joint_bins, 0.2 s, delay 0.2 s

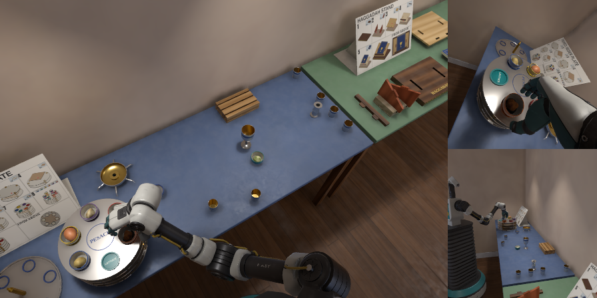R joints 45 1 87 18 -97 -22, 617 -186 195, 0 0 -100, 88 48 0, 68, tips 15 5 124, 21 88 125, 4 88 126, -13 89 122, -27 90 109. Torso joints 342. Base. Camera 217 35 1268, 16 -50 -85, -95 -33 2

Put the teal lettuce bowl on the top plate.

117 143 144 124 125 158 191 128 128 128 128 128 128 128 128 128 128 128 128 128 128 128 128 128 128 128
